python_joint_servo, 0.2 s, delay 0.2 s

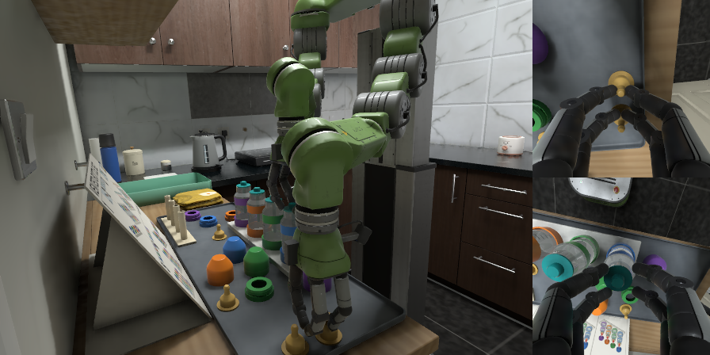R joints -49 32 27 44 133 130 80, 451 224 149, 0 0 -100, -21 98 0, 29, tips 19 -23 146, 18 22 146, -18 22 146, -18 -21 146. L joints 26 23 26 41 35 -109 -89, 552 433 39, 1 0 -100, 14 99 0, 8, tips 19 11 147, 18 -13 148, -18 -8 147, -18 8 147. Torso joints 838. Base. Camera 804 759 354, -46 -86 -22, -87 48 -5
right.servo_j([-0.851, 0.562, 0.467, 0.777, 2.324, 2.263, 1.389])
right.gripper.move(0.029)
right.move_thumb(0.019, -0.023, 0.146)
right.move_index(0.018, 0.022, 0.146)
right.move_middle(-0.018, 0.022, 0.146)
right.move_ring(-0.018, -0.021, 0.146)
left.servo_j([0.462, 0.409, 0.449, 0.719, 0.616, -1.908, -1.558])
left.gripper.move(0.008)
left.move_thumb(0.019, 0.011, 0.147)
left.move_index(0.018, -0.013, 0.148)
left.move_middle(-0.018, -0.008, 0.147)
left.move_ring(-0.018, 0.008, 0.147)
torso.move(0.838)
base.move(0.000, 0.000, 0.000)

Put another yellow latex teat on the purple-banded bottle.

right.servo_j([-0.835, 0.523, 0.576, 0.775, 2.241, 2.386, 1.263])
right.gripper.move(0.017)
right.move_thumb(0.018, -0.016, 0.145)
right.move_index(0.018, 0.012, 0.144)
right.move_middle(-0.018, 0.013, 0.143)
right.move_ring(-0.018, -0.013, 0.143)
left.servo_j([0.430, 0.250, 0.679, 0.815, 0.751, -2.156, -1.399])
left.gripper.move(0.000)
left.move_thumb(0.019, -0.001, 0.142)
left.move_index(0.018, 0.004, 0.140)
left.move_middle(-0.018, 0.005, 0.140)
left.move_ring(-0.018, -0.005, 0.140)
